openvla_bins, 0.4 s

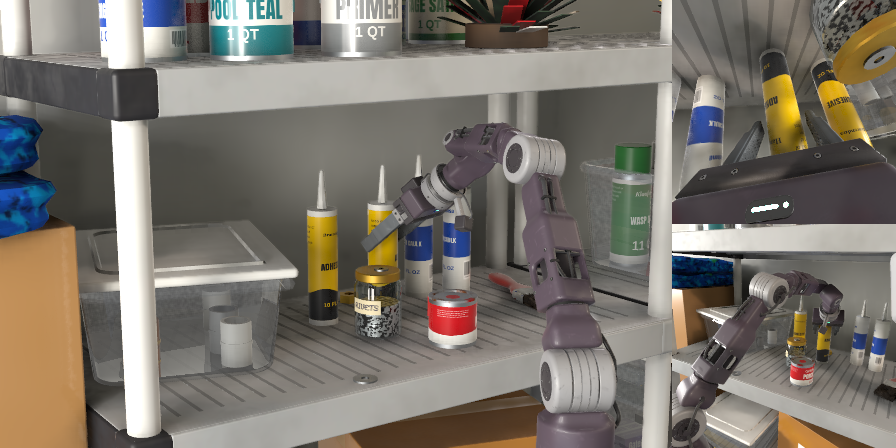R 85 28 2026, -60 55 59, -61 16 -78, 71. Camera 563, -1 -98 -20

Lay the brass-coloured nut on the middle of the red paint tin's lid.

129 128 128 128 128 128 133
